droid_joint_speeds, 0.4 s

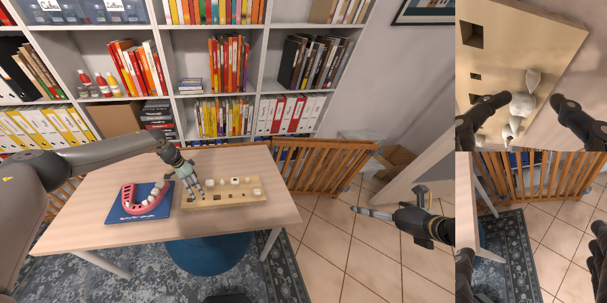R joints 22 134 -75 139 9 -16 -166, 356 -530 962, 67 -14 -73, -15 -99 5, 126, tips 0 -75 145, 23 74 147, 0 74 147, -23 74 147. L joints 85 31 -103 74 -56 12 -30, 638 118 824, 8 -36 -93, 97 24 -1, 42, tips 0 31 145, 23 -100 132, 0 -29 146, -23 -103 129. Torso joints 705. Base. Camera 138 -8 1445, 75 -5 -66, -7 -100 0

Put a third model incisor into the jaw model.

[0.00, 0.00, 0.00, 0.00, 0.00, 0.00, 0.00, 0.00, 0.000, 0.000, 0.000, 0.000, 0.000, 0.000, 0.000, 0.000, 0.000, 0.000, 0.000, 0.000, -0.11, -0.04, -0.03, -0.10, 0.09, -0.03, -0.06, 0.78, 0.000, -0.011, 0.000, 0.000, 0.000, 0.000, 0.000, 0.009, 0.000, 0.000, 0.000, 0.000, 0.000, 0.000, 0.000, 0.000]
